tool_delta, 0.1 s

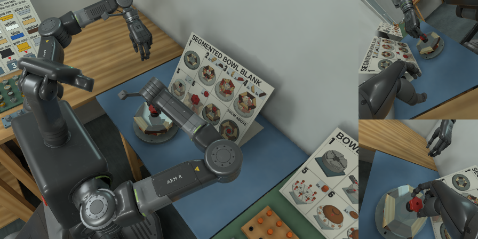R -104 808 687, 0 100 0, -7 0 100, 14, tips -5 26 125, 35 67 125, 7 45 71, -10 41 63, -22 40 57. L -175 767 958, -1 100 1, -59 -1 81, 48, tips 15 -15 125, 23 -78 126, 6 -79 126, -10 -40 66, -21 -39 60. Base. Camera 931, -1 79 61, 100 1 0

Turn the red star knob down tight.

R500500500500500500486t509510501i493490498m500500500r500500500l500500500 L500500500500500500499t500500500m500500500r500500500l500500499 B500500500
